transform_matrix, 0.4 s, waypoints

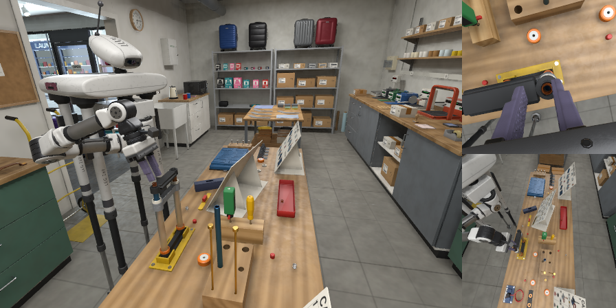R 599 -183 350, 31 14 -94, 41 -91 0, 30. Base. Camera 1246 -590 685, -58 73 -35, 79 61 -3
matrix: 0.855 0.414 0.312 0.599 0.391 -0.910 0.138 -0.183 0.341 0.004 -0.940 0.350; gripper: 0.030
base: 0.000 0.000 0.000

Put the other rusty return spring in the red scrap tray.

matrix: 0.857 0.412 0.309 0.597 0.390 -0.911 0.134 -0.189 0.337 0.006 -0.941 0.334
